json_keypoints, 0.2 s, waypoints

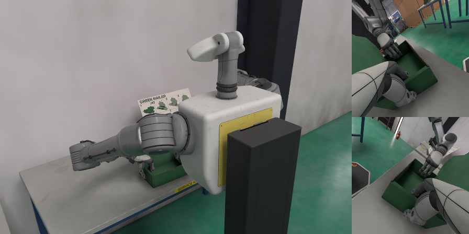R 606 -194 835, 0 1 -100, -3 100 1, 5, tips 17 38 134, 25 59 135, 6 59 135, -11 59 131. L 600 49 833, 0 0 -100, -3 100 0, 5, tips 17 -40 134, 24 -61 135, 7 -62 135, -11 -65 131. Base. Camera -629 612 1726, 79 -48 -39, -53 -84 -3
{"right": {"points": [606.1, -194.5, 955.2, 606.8, -206.1, 835.1, 606.1, -181.3, 835.3], "thumb": [16.5, 38.0, 133.7], "index": [25.0, 59.0, 135.3], "middle": [6.4, 59.0, 135.1], "ring": [-11.4, 59.1, 131.1]}, "left": {"points": [600.6, 49.4, 953.5, 600.1, 61.8, 833.5, 600.7, 37.0, 833.5], "thumb": [16.9, -40.5, 133.9], "index": [24.4, -61.0, 135.3], "middle": [6.7, -62.0, 135.2], "ring": [-11.1, -64.5, 130.9]}, "base": [0.0, 0.0, 0.000]}

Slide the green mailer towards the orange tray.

{"right": {"points": [614.8, -212.7, 954.3, 615.8, -222.8, 834.3, 614.3, -202.8, 834.3], "thumb": [10.6, 52.6, 128.8], "index": [24.1, 52.0, 132.7], "middle": [5.9, 54.7, 133.3], "ring": [-11.4, 57.1, 129.9]}, "left": {"points": [596.1, 32.3, 953.9, 595.0, 42.4, 833.9, 596.6, 22.5, 833.9], "thumb": [17.8, -55.7, 128.6], "index": [23.5, -51.0, 132.2], "middle": [6.5, -57.9, 133.6], "ring": [-11.1, -64.4, 130.9]}}
